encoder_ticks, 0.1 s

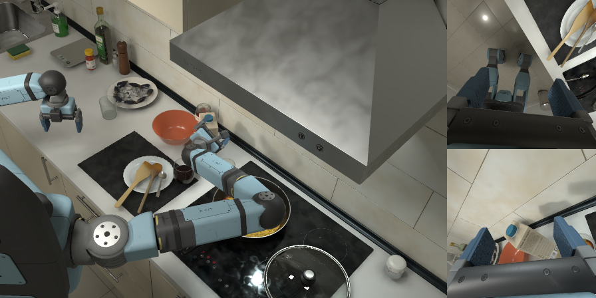R joints 105 78 -123 115 -4 -62 -39, 623 -554 1142, 89 -43 -15, -43 -68 -59, 94. L joints 97 9 -78 94 -82 103 -94, 508 -58 1246, 0 0 -100, 0 -100 0, 94. Torso joints 355. Camera -665 -517 2329, 71 -4 -70, -1 -100 5
3247,2937,652,3359,2001,1348,1610,94,3157,2148,1161,3113,1119,3215,984,94,355

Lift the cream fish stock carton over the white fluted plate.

3230,2944,642,3337,1904,1423,1601,94,3157,2148,1161,3112,1119,3215,984,94,356
